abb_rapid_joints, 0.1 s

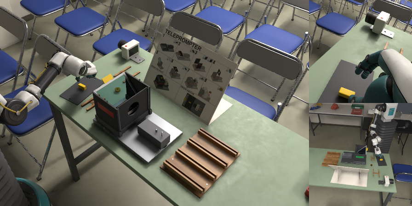R joints 16 21 84 36 -59 14, 555 -314 92, 10 41 -91, 98 -20 2, 40, tips 15 20 124, 24 75 126, 6 74 125, -10 40 66, -21 39 59. Torso joints 442. Base. Camera -409 -1098 1067, 66 28 -69, 39 -92 0
MoveAbsJ [16.4,21.3,84.5,36.2,-59.2,14.5], vmax, fine, tool0;
g_MoveTo 39.9;
Set_thumb [14.9,19.6,124.4];
Set_index [24.0,74.6,125.6];
Set_middle [6.5,74.3,125.1];
Set_ring [-9.6,39.8,65.6];
Set_little [-21.4,39.1,59.4];
Set_torso [442.4];
Set_base [0.0,0.0,0.0];

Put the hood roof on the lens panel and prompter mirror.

MoveAbsJ [17.7,20.8,82.0,37.4,-59.6,11.9], vmax, fine, tool0;
Set_thumb [15.0,19.5,124.4];
Set_index [24.1,74.4,125.6];
Set_little [-21.3,39.2,59.4];
